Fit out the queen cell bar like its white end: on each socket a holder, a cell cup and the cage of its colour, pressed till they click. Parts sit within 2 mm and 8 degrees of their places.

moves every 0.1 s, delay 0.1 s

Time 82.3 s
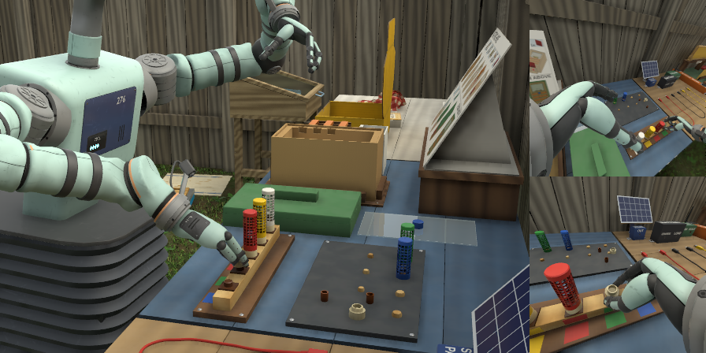C516 R490607503552576538559500420012t512521604i513556606m505537557e393551467 L512537582463563431408487538081t513510603i518411604m503411605e502546684

Rt500498500i500502500
Rt500497500i500503500
Rt500497500i500504500
Rm500500502
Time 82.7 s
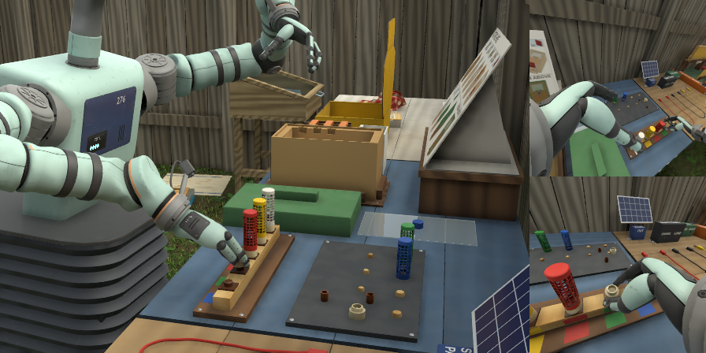C516 R490607503552576538559500420016t512519604i513559606m505537557e393551467 L512537582463563431408487538081t513510603i518411604m503411605e502546684

Rm500500504
hold
R499494501499500499500m500500503
R499486501496500497500
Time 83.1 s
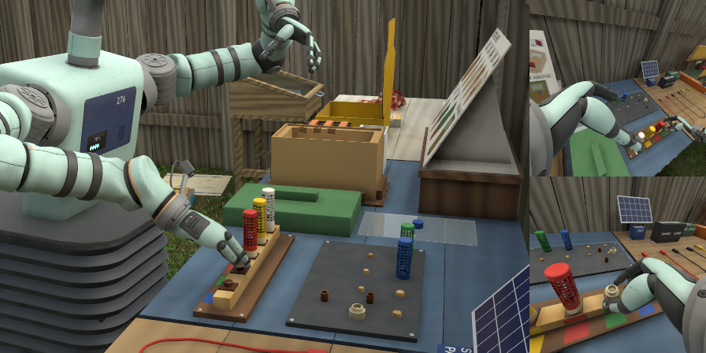C516 R490606503552576538559499420018t512518604i513561606m505537561e393551467 L512537582463563431408487538081t513510603i518411604m503411605e502546684

R499485501495500497500t501505500i500493500
hold
R499497501t500505500i500493499
R499499501500500499500t500504500
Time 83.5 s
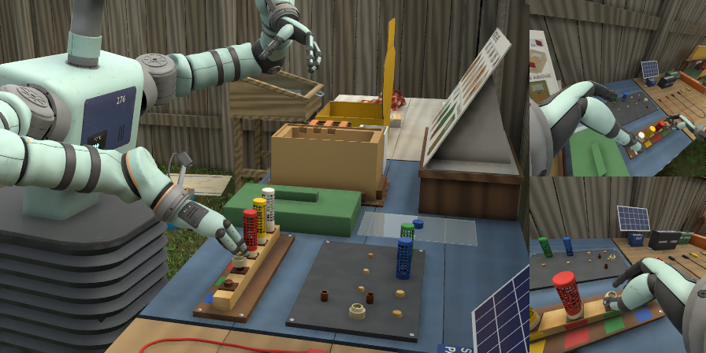C516 R490603503554576535559494420011t513522604i513554606m505537562e393550467 L512537582463563431408487538081t513510603i518411604m503411605e502546684

Rt500501499i500497499
Rt501504499i501494499m500500499
Rt500499500i500501500m500500501
Rt500503500i500498500m499500500
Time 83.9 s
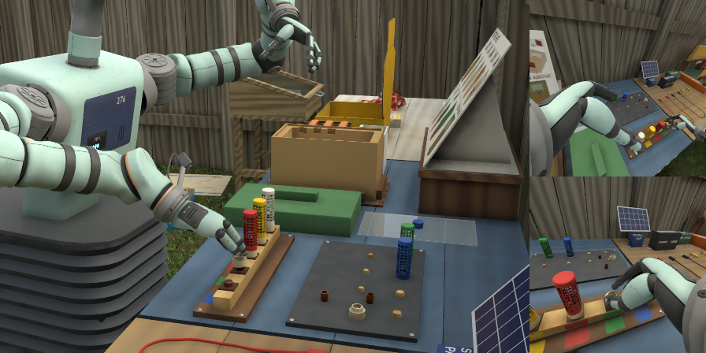C516 R490603503555576535559494420006t513525604i513551605m505537562e393550467 L512537582463563431408487538081t513510603i518411604m503411605e502546684

Rt499500501i499503501m500500501
R500498500t500501500i500499500
Ri500502500
hold
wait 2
